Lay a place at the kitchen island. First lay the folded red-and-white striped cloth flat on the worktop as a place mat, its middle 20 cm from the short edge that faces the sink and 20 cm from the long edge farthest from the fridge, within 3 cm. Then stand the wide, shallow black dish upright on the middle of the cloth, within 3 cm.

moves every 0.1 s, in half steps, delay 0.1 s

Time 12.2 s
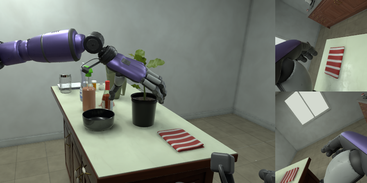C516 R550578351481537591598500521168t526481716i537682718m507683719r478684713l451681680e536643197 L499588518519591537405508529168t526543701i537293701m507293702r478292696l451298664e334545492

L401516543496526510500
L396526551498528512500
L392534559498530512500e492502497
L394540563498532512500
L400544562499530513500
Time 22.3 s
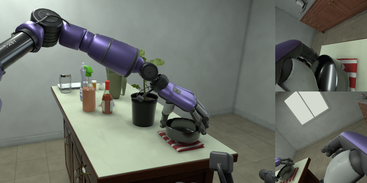C516 R550578351481537591598500520168t526481716i537682718m507683719r478684713l451681680e536643197 L560620514518593532406506535168t526517716i537314717m507317719r478322712l451323682e403506486

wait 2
L497498499t500484504i499510503m500507501
Lt500499500i500501500m500501500
Lt500501500i500499499m500498499r500498500l500499499
Lt500502500i500497499m500497499r500497500l500497498
Lt500502500i500496498m500496498r500496500l500495497
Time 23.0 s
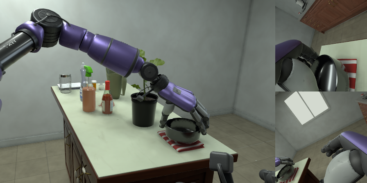C516 R550578351481537591598500520168t526481716i537682718m507683719r478684713l451681680e536643197 L560620514518593532406506535168t527521716i537313716m507315718r478321712l451323682e403506486

Lt500504498i500494496m500495497r500492498l500494496
Lt499506497i500498498m500497498r500493498l500496498
Lt500502498i500502501m500501500
L496494500t500506495i500497497m500495496r500491495l500492495
L496488502504500498500t500512493i500487490m500488491r500492493l501486490
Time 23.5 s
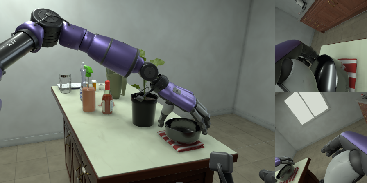C516 R550578351481537591598500520168t526481716i537682718m507683719r478684713l451681680e536643197 L560620514518593533406506535168t527525713i537309714m507311716r478312710l451316678e403506486

L499476503t499518490m500485488r500486489l502487490
L498458501503500501500t504513493i500489492m500488491r500491492l501493494
L495442498t499506496m500493495r500489493l499493494
L491430495t499501498
L485426489
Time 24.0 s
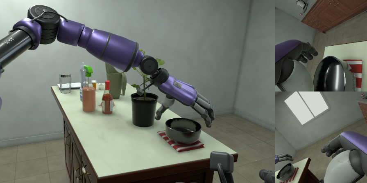C516 R550578351481537591598500520168t526481716i537682718m507683719r478684713l451681680e536643197 L560610515518592534407506535168t527543702i537293702m507293703r478294697l452302667e401503485

L476422484r500499499l499495496e504478488
L467424477
L463430472
L463444474
L471464482
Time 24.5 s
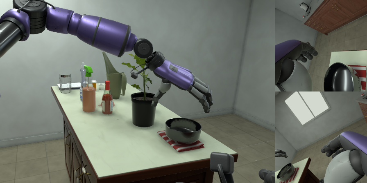C516 R550578351481537591598500521168t526481716i537682718m507683719r478684713l451681680e536643197 L553591509520592535407507535168t526543702i537293702m507293702r478292696l451296662e391494483

L483480490
hold
L496498500
hold
hold
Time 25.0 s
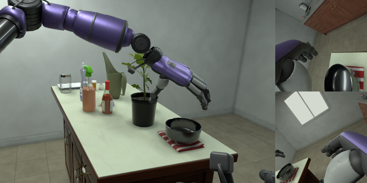C516 R550579351481537591598500520168t526481716i537682718m507683719r478684713l451681680e536643197 L550588507518592534406505535168t526543702i537293702m507293702r478292696l451296662e387491481

hold
hold
L496498500
hold
L496496500
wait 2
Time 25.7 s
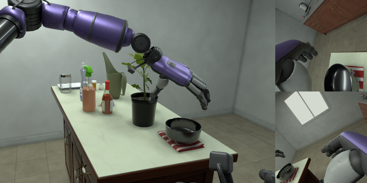C516 R550578351481537591598500520168t526481716i537682718m507683719r478684713l451681680e536643197 L550588508518592534406505535168t526543702i537293702m507293702r478292696l451296662e387491481

hold
hold
hold
hold
hold
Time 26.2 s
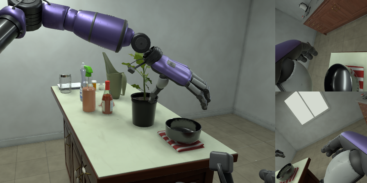C516 R550578351481537591598500520168t526481716i537682718m507683719r478684713l451681680e536643197 L550588508518592534406505535168t526543702i537293702m507293702r478292696l451296662e387491481

hold
hold
hold
hold
hold
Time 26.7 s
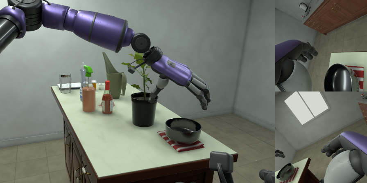C516 R550578351481537591598500520168t526481716i537682718m507683719r478684713l451681680e536643197 L550588508518592534406505535168t526543702i537293702m507293702r478292696l451296662e387491481

done
